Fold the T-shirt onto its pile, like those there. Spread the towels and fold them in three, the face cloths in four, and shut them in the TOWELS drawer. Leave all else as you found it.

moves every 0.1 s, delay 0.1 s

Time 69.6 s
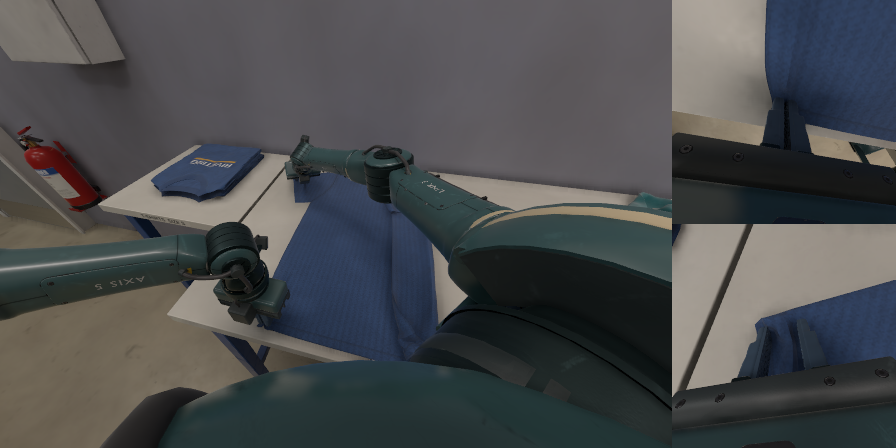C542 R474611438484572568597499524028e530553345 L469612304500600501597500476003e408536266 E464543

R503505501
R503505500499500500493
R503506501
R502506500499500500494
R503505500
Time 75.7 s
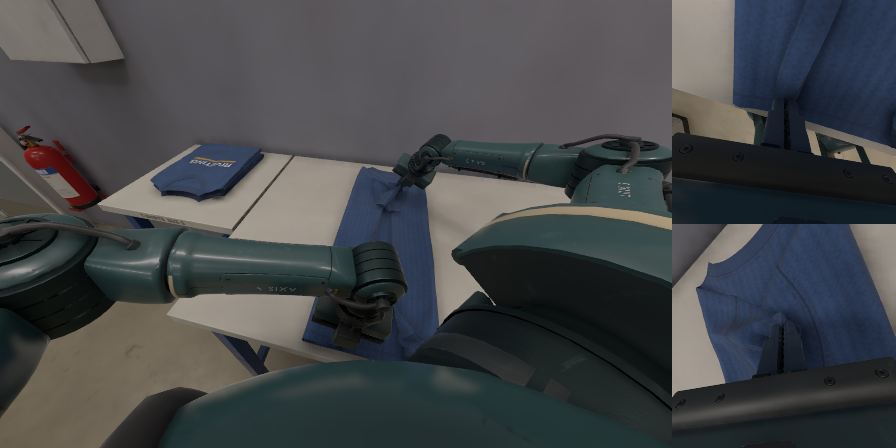C543 R560606417487583555586537464004e605541324 L506608294480598505595520477003e444539280 E464543

R500499500
R501498500499501500517 L502501500499501499509
R504497499498501498500 L504501499499501496500
R509497498498502496508 L507501499498500493507
R520497494495504492500 L513500498497500489500
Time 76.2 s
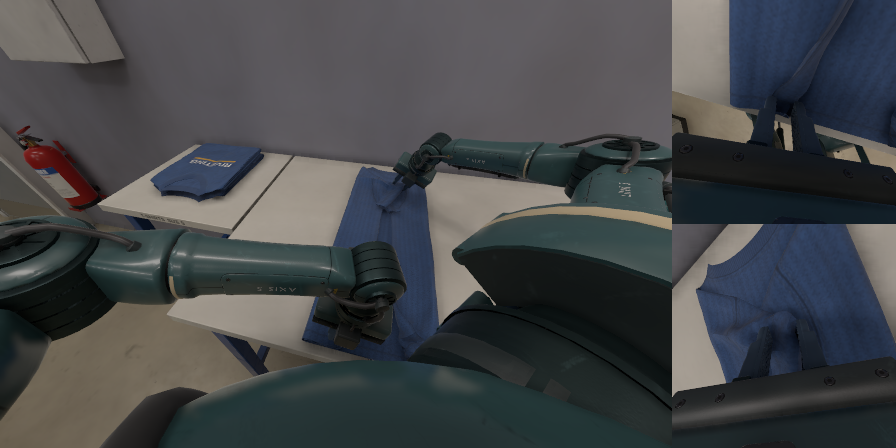C543 R561606416488583554586536463030e605541324 L507609294483598504596518476020e443540280 E464543

R529495490492506488503 L519499499497499487503
R521487486492504487500 L512493503499498490500
R507479481492501487503 L501484509501496495504
R496472476493496487500 L491475513503493498500
R490468471495491489500 L484469516505491499500
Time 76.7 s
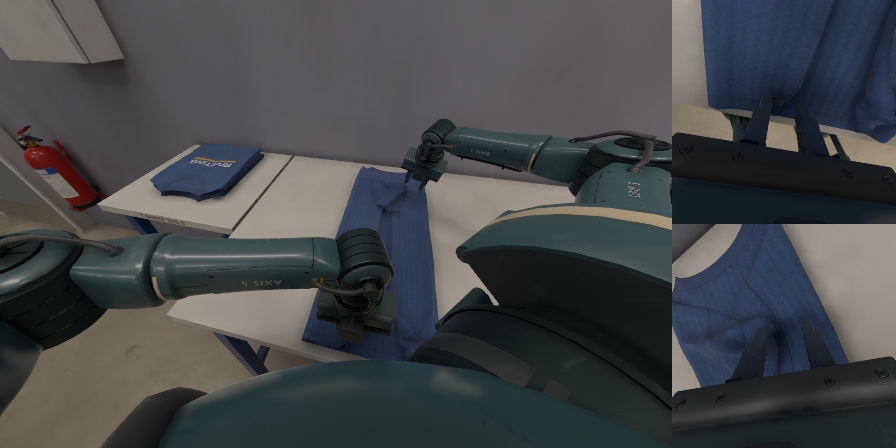C543 R570600410509590543588514454039e605540323 L512605296500600501598501479028e439542279 E464543

R487471466497487493500 L477469515506489499500
R484477464498485496500 L471474513506488499504
R479484463499483498500 L466480510506488500500
R474489464500482499500 L462485509506488501503
R469492465500482500500 L459487507506487501500
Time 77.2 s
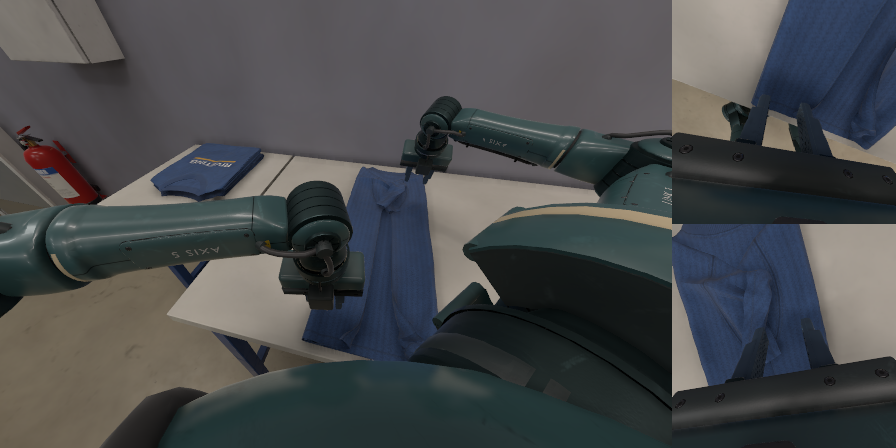C543 R562586393510590541597500476039e611538317 L499591303500599512600500499032e426534275 E464543

R464494466499482500500 L457489506506488501500
R461494469499483500500 L455490505506489501500
R459495471499484500500 L455491504505489501500
R457496473500485500500 L454492503505489501500
R457497476500486500500 L455493502505490502503
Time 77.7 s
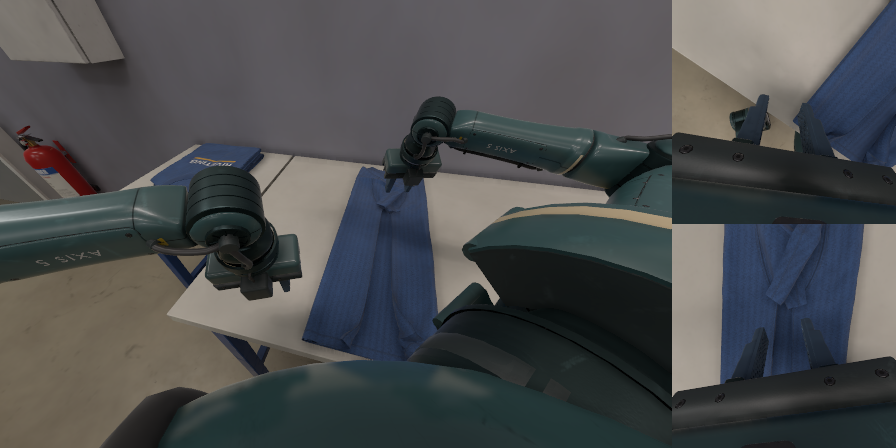C543 R543582375497591542600500508039e611538317 L475585306495597522598500521035e409529265 E464543

R457497478500487500500e482499521 L454495501504491502500
R456497479499487500500 L454496500504491502500
R454498480499488501500 L454496498504491502500
R454499482500489501500 L454496498504491502500
R455498483500489500500 L454497497504492502500
